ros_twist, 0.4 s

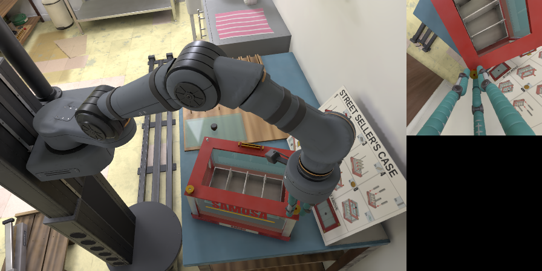R 633 -242 218, -1 0 -100, 7 100 0, 22. Base. Camera 441 -501 875, -3 63 -77, 99 -8 -10

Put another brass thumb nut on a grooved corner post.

twist: {linear: {x: -0.001, y: 0.003, z: -0.016}, angular: {x: 0.00, y: 0.00, z: 0.99}}
gripper: {position: 0.000}
cmd_vel: {linear: {x: 0.000, y: 0.000}, angular: {z: 0.000}}
